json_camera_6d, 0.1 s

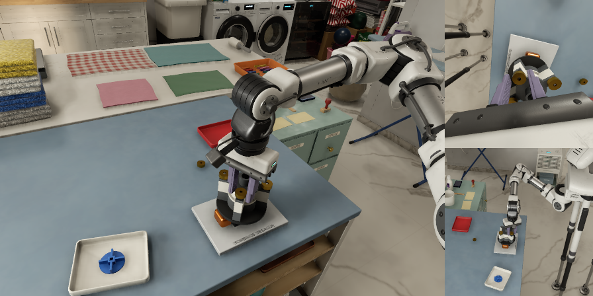R 41 93 615, -7 80 59, -82 -39 42, 33. Base. Camera 582, 7 -80 -60
{"arm": {"position": [0.041, 0.093, 0.615], "rotation": [-0.570, 0.455, -0.684, -0.818, -0.388, 0.424], "gripper": 0.033}, "base": [0.000, 0.000, 0.000]}

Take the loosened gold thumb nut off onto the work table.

{"arm": {"position": [0.041, 0.093, 0.615], "rotation": [-0.910, 0.190, -0.368, -0.408, -0.568, 0.715], "gripper": 0.033}, "base": [0.000, 0.000, 0.000]}
